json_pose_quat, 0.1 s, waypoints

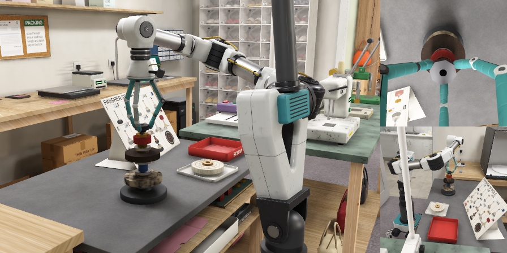R 465 51 229, 1 0 -100, 51 86 1, 37, tips 0 -25 198, 21 13 199, -21 13 199. Base. Camera -404 931 519, 60 -77 -23, -79 -61 0
{"arm": {"position": [0.465, 0.051, 0.229], "rotation": [0.004, 0.265, 0.964, 0.003], "gripper": 0.037, "thumb": [0.000, -0.025, 0.198], "index": [0.021, 0.013, 0.199], "middle": [-0.021, 0.013, 0.199]}, "base": [0.000, 0.000, 0.000]}

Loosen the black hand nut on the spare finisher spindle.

{"arm": {"rotation": [0.001, 0.180, 0.984, 0.002], "gripper": 0.022, "thumb": [0.000, -0.011, 0.195], "index": [0.005, -0.001, 0.192], "middle": [-0.003, 0.000, 0.193]}}
